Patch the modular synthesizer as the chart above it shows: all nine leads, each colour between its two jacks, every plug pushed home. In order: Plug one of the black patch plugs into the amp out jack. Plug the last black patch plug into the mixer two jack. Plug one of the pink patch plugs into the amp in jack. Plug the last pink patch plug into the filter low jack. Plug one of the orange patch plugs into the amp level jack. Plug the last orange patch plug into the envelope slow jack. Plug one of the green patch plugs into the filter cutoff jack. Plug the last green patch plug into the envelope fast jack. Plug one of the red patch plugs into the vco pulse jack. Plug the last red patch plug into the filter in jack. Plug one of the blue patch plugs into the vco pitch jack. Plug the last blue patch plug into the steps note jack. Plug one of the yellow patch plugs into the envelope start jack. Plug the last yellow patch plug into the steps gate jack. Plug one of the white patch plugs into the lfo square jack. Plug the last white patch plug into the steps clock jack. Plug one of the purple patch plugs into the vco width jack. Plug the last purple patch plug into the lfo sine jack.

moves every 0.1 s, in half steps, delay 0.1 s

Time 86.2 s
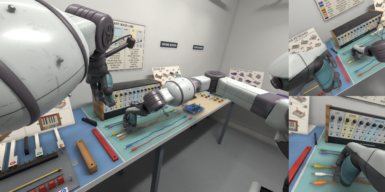C521 R484610403470594481458505591000t524544634i528569636m509554593e611543446 L473550354526596494559479422008t524462633i526421635m508446593e453533231

Rt500501499i500499499
Rt501504497i501496497m500500498
Rt501507496i502493495m500499496
Rt501508496i501492495
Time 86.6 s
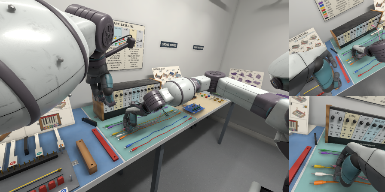C521 R484609403470594481458505591000t524544634i528568636m509554592e611543446 L473550354526596494559479422008t524462633i526421635m508446593e453533231

Rt501509496i501491495m500500496
Rm500500496
Rm500500496
Rm500500496
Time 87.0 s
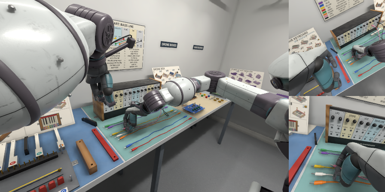C521 R484610403470594481458505591000t524545634i527568636m509554586e611543446 L473550354526596494559479422008t524462633i526421635m508446593e453533231

hold
R500498500t501510495i502490495m500500496
R500490500t501511494i502489494
R500480500m500501497
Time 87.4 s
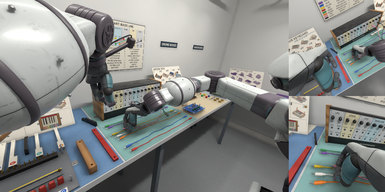C521 R484609403470594481458505591000t524545634i527568636m509554581e611543446 L473550354526596494559479422008t524462633i526421635m508446593e453533231

R500470500
R500466500m500502498e502476498
R500464500e500472496
R500466500
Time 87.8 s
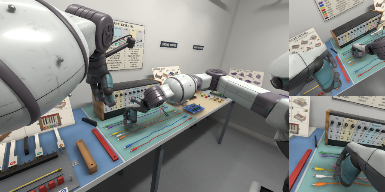C521 R484603403470594481458505591000t524544634i527568636m509556579e612540446 L473550354526596494559479422008t524462633i526421635m508446593e453533231

R500478500
hold
hold
hold
R500486502
